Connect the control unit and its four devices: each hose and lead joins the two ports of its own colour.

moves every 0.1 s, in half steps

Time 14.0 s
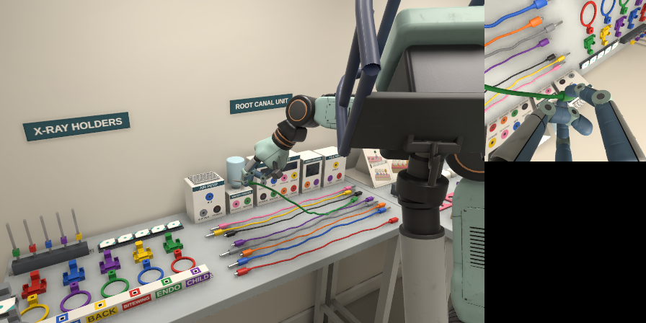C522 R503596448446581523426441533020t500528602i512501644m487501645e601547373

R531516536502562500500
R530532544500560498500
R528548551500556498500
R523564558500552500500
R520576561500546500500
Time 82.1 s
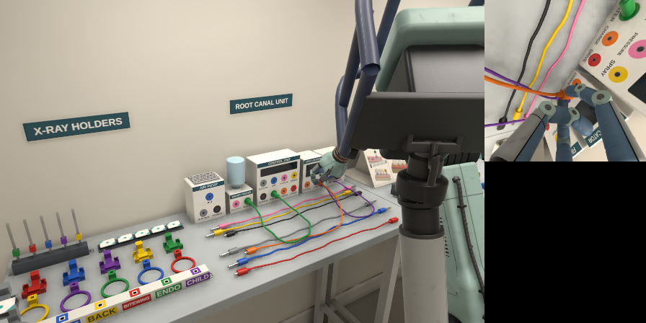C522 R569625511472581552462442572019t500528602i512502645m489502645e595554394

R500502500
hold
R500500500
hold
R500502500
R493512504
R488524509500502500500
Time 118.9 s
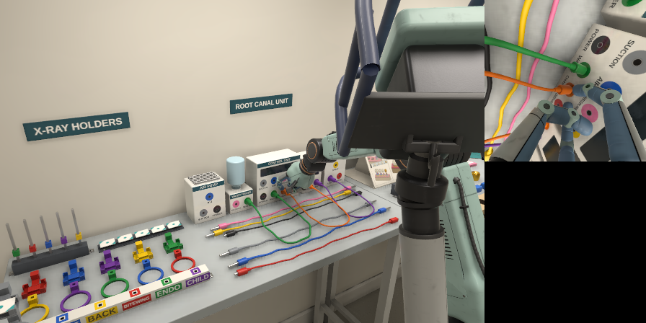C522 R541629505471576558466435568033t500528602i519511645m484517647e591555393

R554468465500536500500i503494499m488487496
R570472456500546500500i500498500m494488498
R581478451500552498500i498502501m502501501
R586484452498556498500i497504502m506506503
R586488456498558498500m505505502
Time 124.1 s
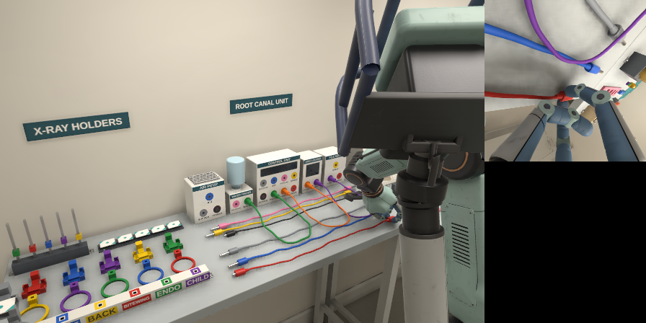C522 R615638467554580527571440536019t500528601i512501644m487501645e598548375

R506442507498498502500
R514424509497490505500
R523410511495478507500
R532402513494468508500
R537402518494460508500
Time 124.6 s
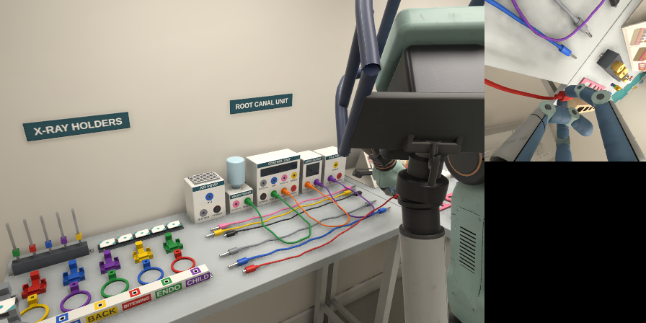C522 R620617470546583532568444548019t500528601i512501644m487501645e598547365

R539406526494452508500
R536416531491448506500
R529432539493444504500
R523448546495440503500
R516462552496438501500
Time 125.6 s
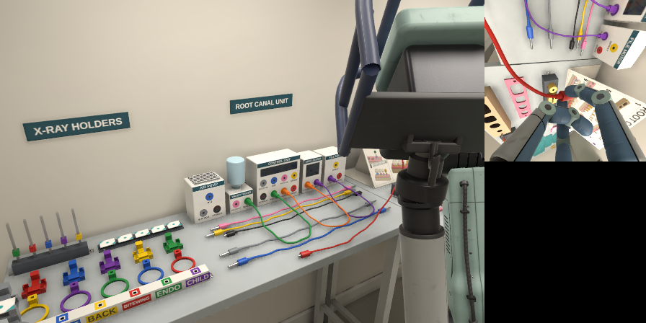C522 R626595498495587550491450586019t500528601i512501644m487501645e601550385

R458550577511452502500
R453560576511458502500
R449568575509464504500
R448570571507472505500
R452570562507484503500
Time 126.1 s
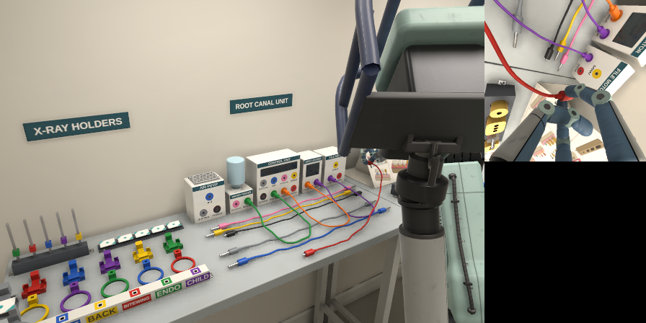C522 R613611519475582551463443574019t500528601i512501644m487501645e606558403

R456566553
R466554538502500502500
R476542528
R485528518
R492518510
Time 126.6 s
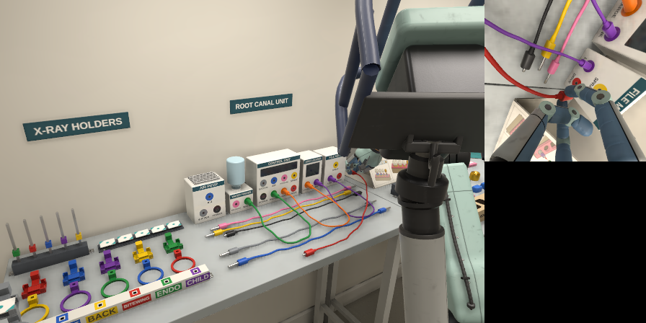C522 R605625529473581552462441572019t500528601i512501644m487501645e605563412

hold
R498502500
hold
R500502500
hold
hold
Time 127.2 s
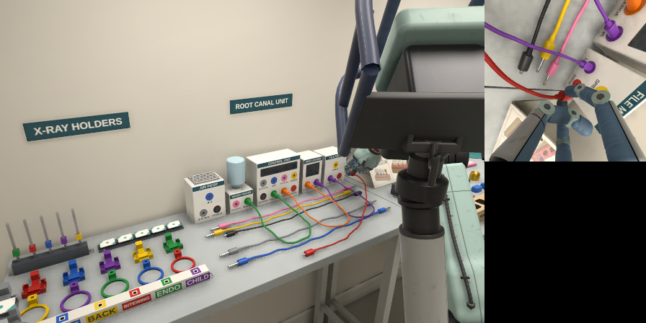C522 R605626530473581552462441571019t500528601i512501644m487501645e605564412

R493514506505500503500
R486526511507500505500
R485530514508502506500
R487526513510502506500
R490518510
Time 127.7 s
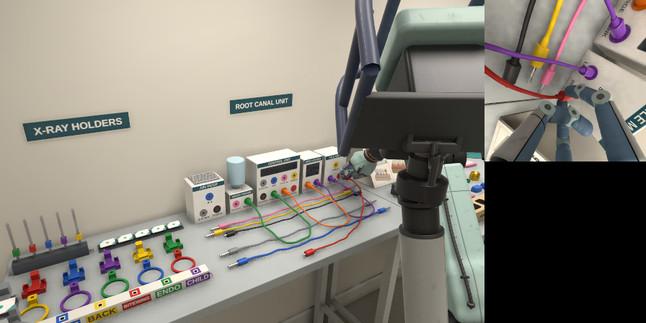C522 R601632533470576558465435568019t500528601i512501644m487501645e605564413

R494510508
hold
R498500502
hold
hold
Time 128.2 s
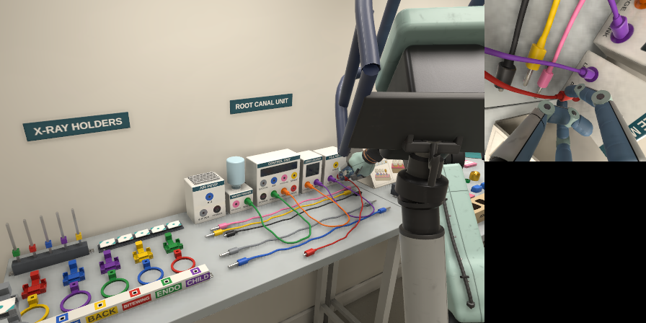C522 R601633534470576558465435568019t500528601i512501644m487501645e605565414

hold
hold
R499500504
R497500507
R497500507
R497500507
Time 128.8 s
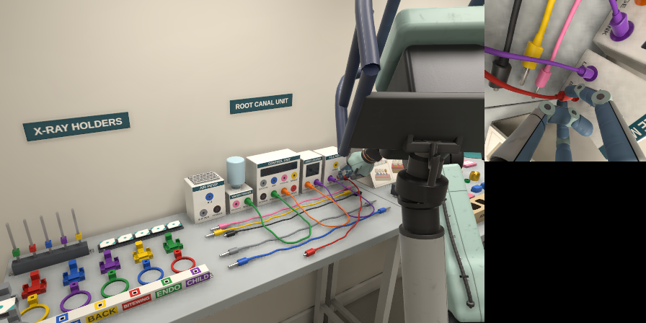C522 R600633535470576558465435568019t500528601i512501644m487501645e605566415

R495500507
R495500507
R496502509
R494502510
R494500508
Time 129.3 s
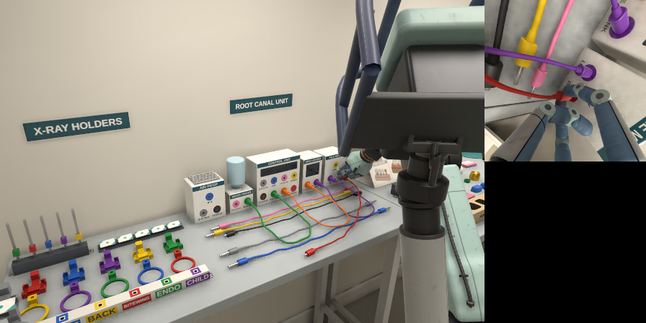C522 R599633537470576558465435568019t500528601i512498643m487498644e605567416

R495500507
hold
hold
hold
R495502507
R492504510502502500500
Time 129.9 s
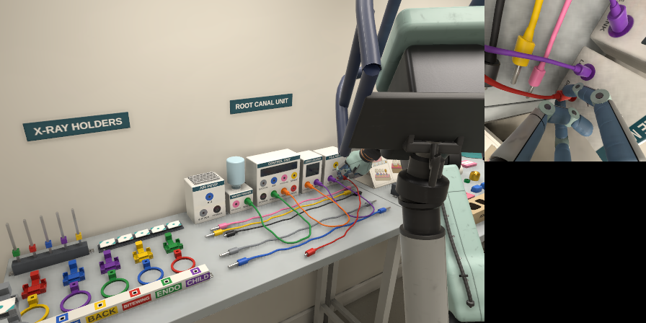C522 R599632537470576558465435568020t500528601i512497643m487498643e605567417

R489504513509500486500
R489504515516500472500
R487504515519500467500
R487506515516500472500
R489506517503500495500
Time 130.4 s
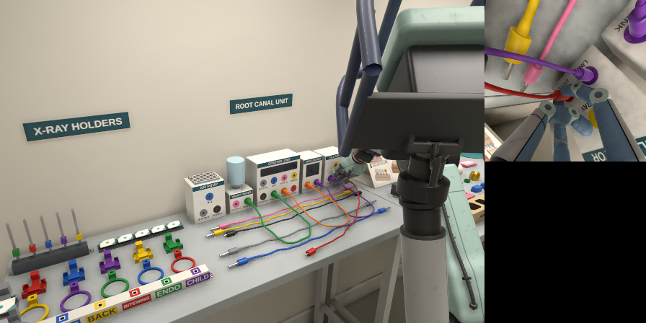C522 R598632539485574566453436561021t500528601i512494641m488494642e600565413

R494504518490500519500
R496504519484500530500
R494504520481500535500
R494504520481500535500
R494506518484500530500
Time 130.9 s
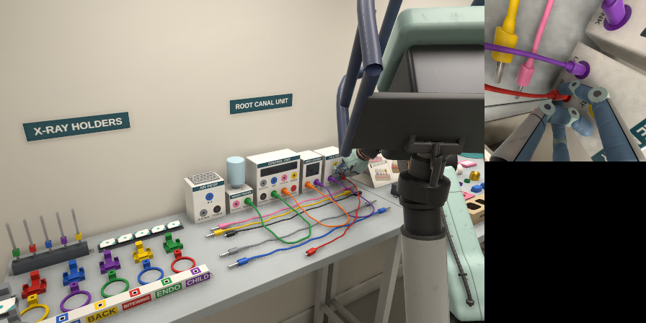C522 R597632541468576556468435569023t500528601i513489640m488492640e605571421

R491506516498500509500
R489506513511500485500
R493506504511500483500t500500502
R499506496t500500499
R502506498
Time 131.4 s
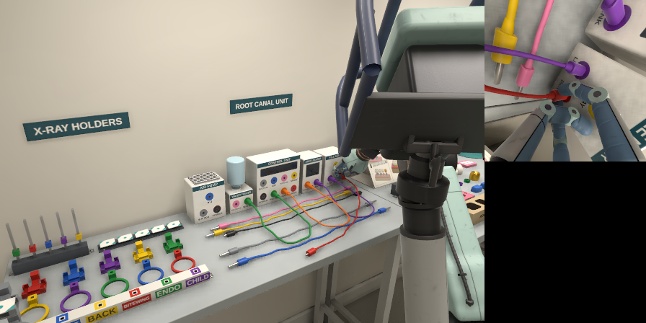C522 R597632540470576558466435568022t500528602i512491640m487494642e604569419

Ri481505492m521503491
Rm521501490
Rt500500501i480503491
R497504503
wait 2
R499504504t500500501i502504501m501503498
Ri510506499m491506499
Rm491506499
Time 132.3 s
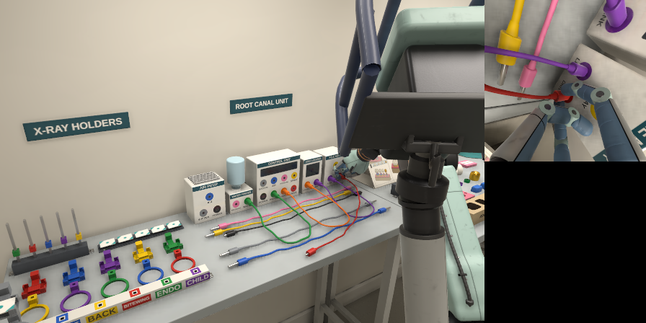C522 R598633540470576558466435568023t500528602i515495641m486497641e604569419

Ri509506498m490505498
Rt500500499i513510504m489509501
Ri516514507m487512503
Ri512515507m488514506
Rt500500501i507515506m495511506
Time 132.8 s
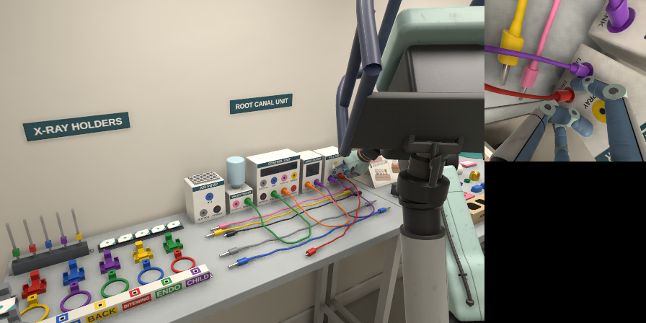C522 R598633540470576558466435568039t500528601i528502642m473504640e605569419

Ri501514506m504508505
Ri497513505m511505503
Ri494512504m515503502
Ri491512502m515503501
R494500508500500500500
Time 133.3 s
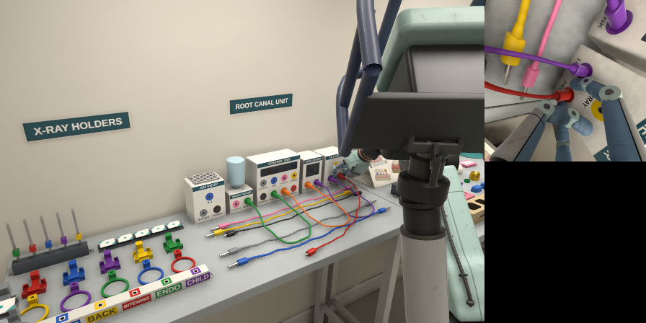C522 R598633539470576558466435568030t500528602i525502645m485503644e605569418

R493490495500498500500
R489478478500496500500
R475472454500488500500
R465474434500478500500i511491496m484495497
R456478422500472500500i506491498m488498499
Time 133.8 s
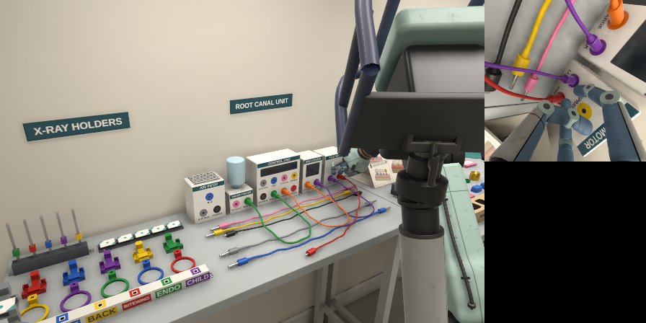C522 R593627530465576555459435564028t500528602i521510646m486506644e603563411

R445480412498468498500i500497500m493502501
R441484411498468498500i495505503m502506503
R439488409498468500500i495505502m503505502
R437492410498468500500
R435494410498468498500i498502500
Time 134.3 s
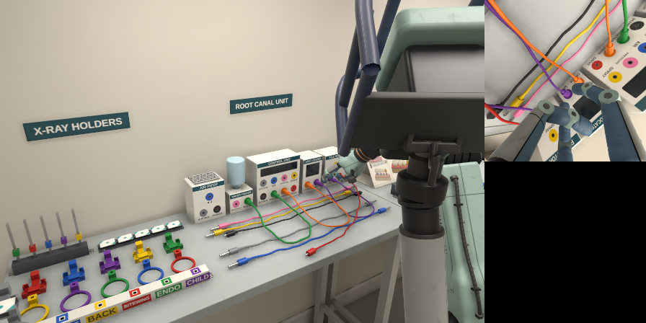C522 R576623506451576543442435549032t500528602i520509646m481510646e599554395

R435494412498468498500
R435496412496468499500
R433498411498468498500
R433498412498470498500
R433498412498470500500
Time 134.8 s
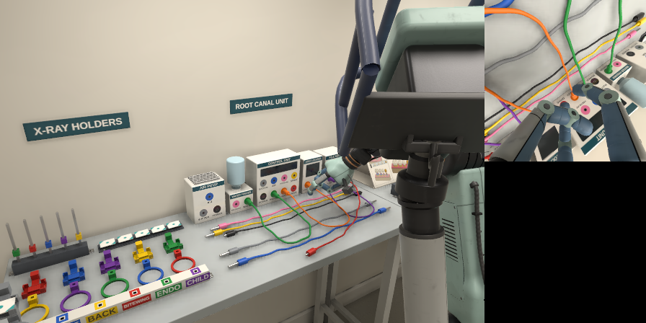C522 R558622482443578527429437532032t500528602i519511646m481510646e597550381

R432500415498470500500
R432500415498470498500
R432500415498468498500
R432500415498468500500
R432502415500470500500
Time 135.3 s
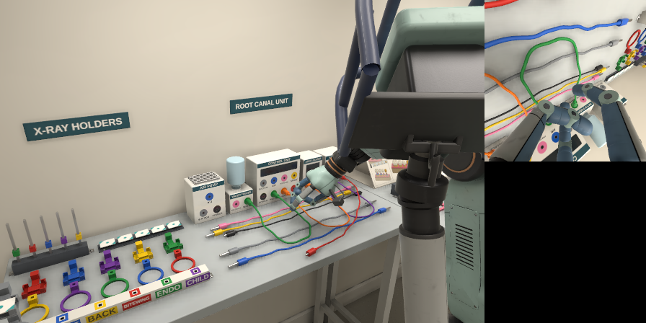C522 R540622460439578511423438513032t500528602i519511646m481510646e599547372

R432504415500470498500
R432504417498470498500
R430506417498468500500
R430506415500468500500
R427508414500468500500
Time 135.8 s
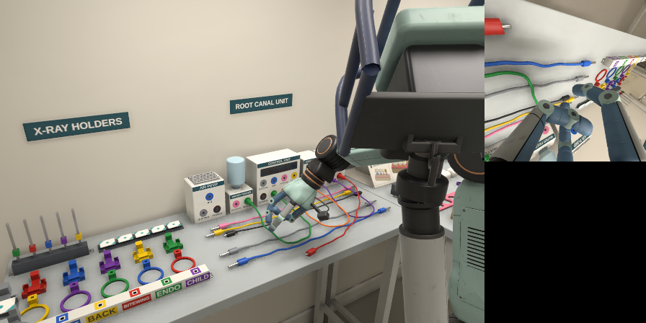C522 R521624437439579493422439491032t500528602i519511646m481510646e602547370

R428508418500470500500
R434512427498470500500
R445514437498474500500
R456516448500480500500
R469516464500488500500
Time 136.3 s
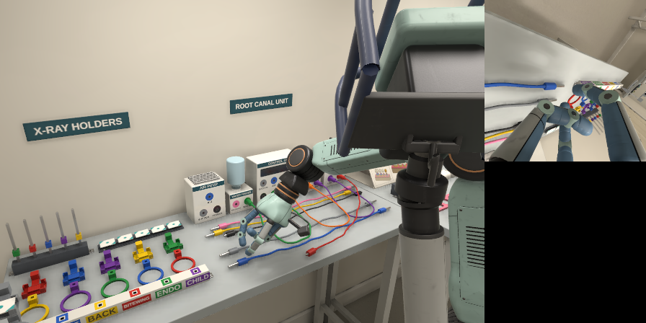C522 R503627415444580477426440469032t500528602i519511646m481510646e599548375

R481516478
R490512490
R497506497
R500504500
R500502500
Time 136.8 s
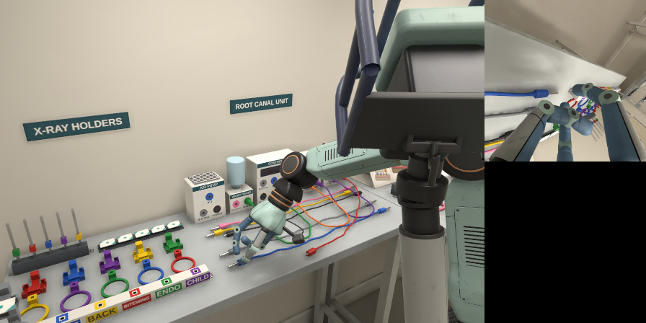C522 R500630412444579476427439468032t500528602i519511646m481510646e598548376

hold
hold
R516496507500498500500
R536494514500496500500
R557490524500496500500
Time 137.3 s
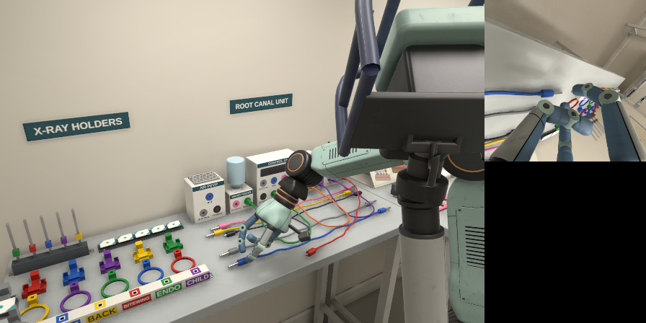C522 R505629414445579475428439467032t500528602i519511646m481510646e599548375

R570486529500494500500
R584486537500492498500
R593488541500490498500
R597490542500490498500
R595492540500492498500
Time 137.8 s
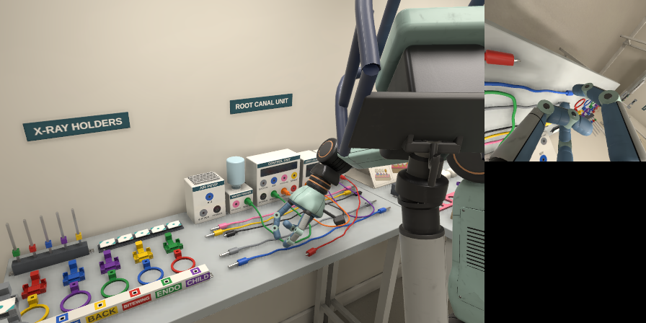C522 R529626424447579470431439461032t500528602i519511646m481510646e601547370

R588498538500492498500
R577506534500492498500
R557514524
R538518516502496498500
R522518507
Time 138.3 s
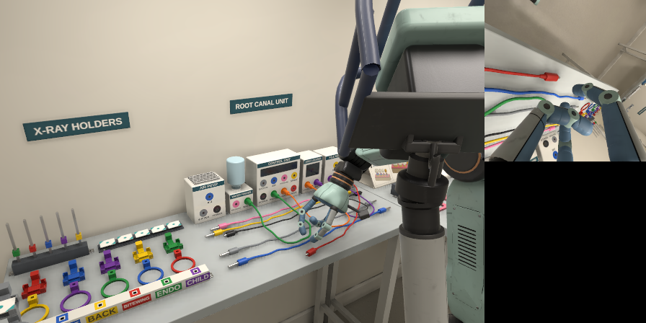C522 R546628430449580468432440458032t500528602i519511646m481510646e599547371

R509516504
hold
R500504500
hold
hold
hold
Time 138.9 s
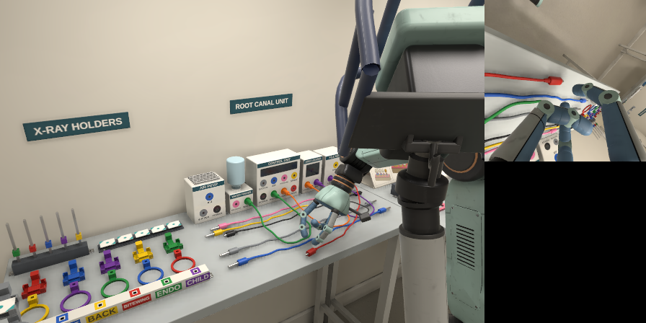C522 R546630431449580468432440458032t500528602i519511646m481510646e598547372

R505506505500494500500
R510516508498488500500
R510528508498486500500
R508534506500486500500
R505534505
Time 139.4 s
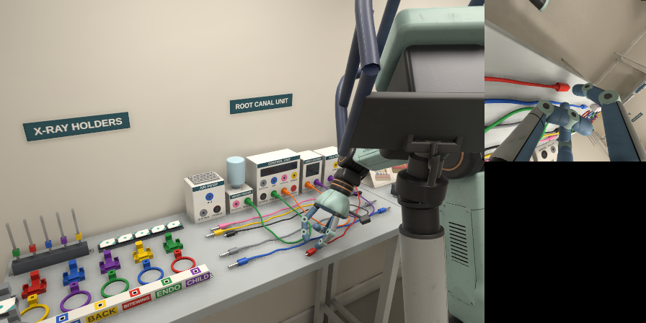C522 R548635432452580463437440451032t500528602i519511646m481510646e597549378

R500530502
R500522500500500500500
R500512500
R500506500
R500504500
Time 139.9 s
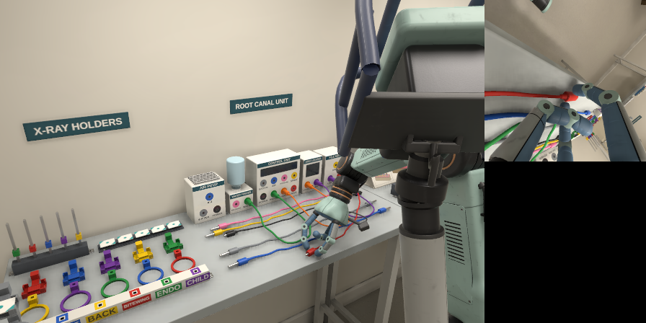C522 R549640432453580462437440451032t500528602i519511646m481510646e596550381

hold
hold
hold
hold
Ri486492497m514493497
Ri484491495m515492495
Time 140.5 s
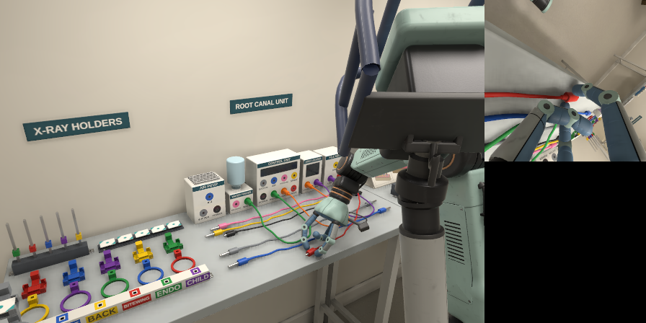C522 R549641432453580462437440451028t500528602i516509646m484509646e596550381

Ri484491493m516492494
Ri482491489m518492491
Ri481492489
Ri481494490
hold
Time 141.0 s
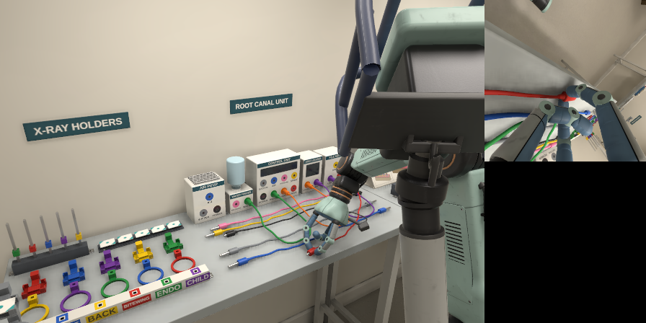C522 R549640432453580462437439451020t500528602i512503645m487504645e596550381

hold
hold
R500492502
R501480504
R503462512500502500500
R505450521500510500500
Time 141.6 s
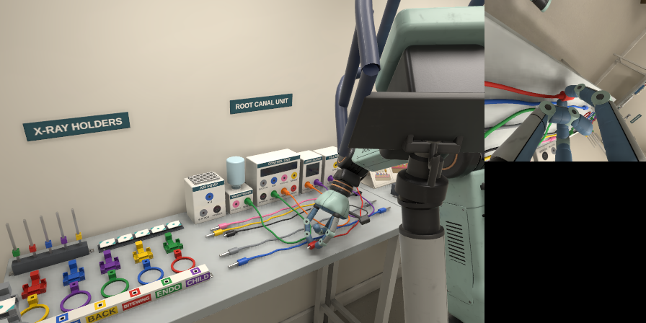C522 R549636433452580463437440451020t500528602i512501645m487501645e597549380

R508448535500526500500
R510454547500540500500
R511464559502550500500
R512470565502556500500
R511478569500558500500
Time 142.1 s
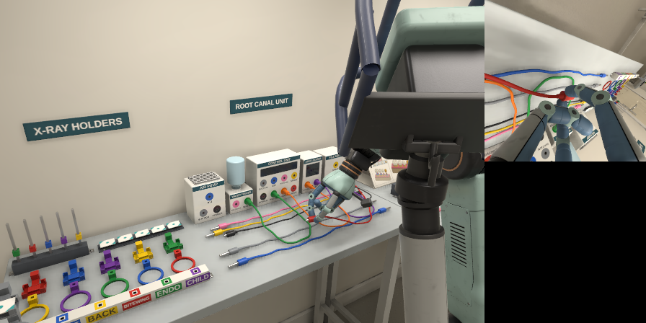C522 R552624450441580487422440482020t500528602i512501645m487501645e597548375

R511484569500558500500
R509490568500558500500
R509492568502558498500
R508494570502560498500
R506496570502558500500
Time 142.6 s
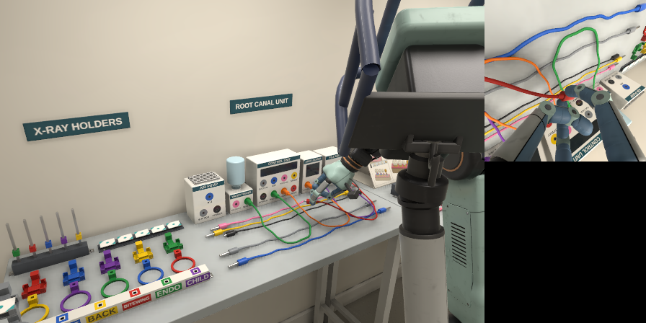C522 R555621470444580519424441526020t500528602i512501645m487501645e597548374

R504498573502560500500
R502502573502558500500
R500504574502558500500
R498506574500558498500
R498510572500554498500
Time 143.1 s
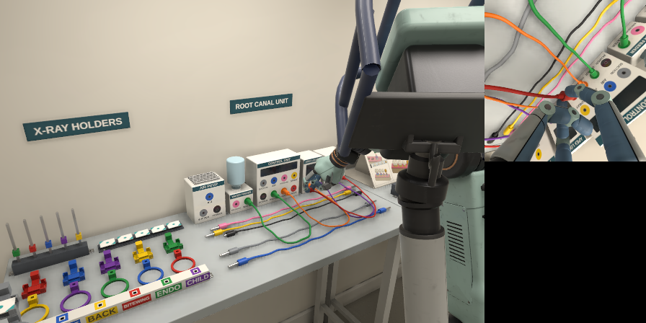C522 R556622491462581544448441562020t500528602i512501645m487501645e597549379

R494512567502546498500
R491512553502532500500
R491512541502520500500
R494510528
R493508516
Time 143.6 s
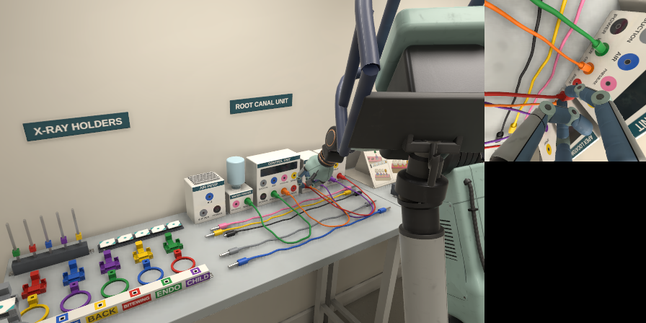C522 R555625502472581552462441571020t500528602i512501645m487501645e594552388

R495506507
hold
R500500502
hold
R500500500
hold
R500502500
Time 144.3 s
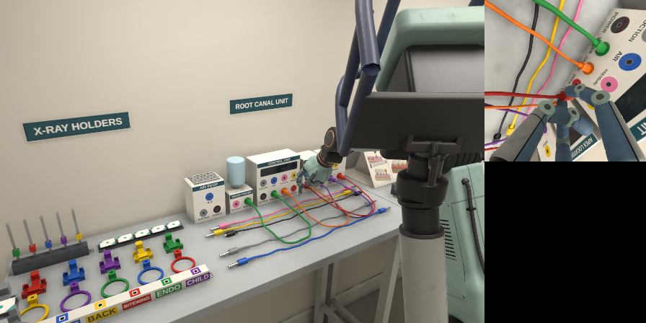C522 R554626503472581552462441571020t500528602i512501645m487501645e594552389

R495514503502502502500
R488526509
R484530512505502503500
R487528513507502503500
R490518508505502503500
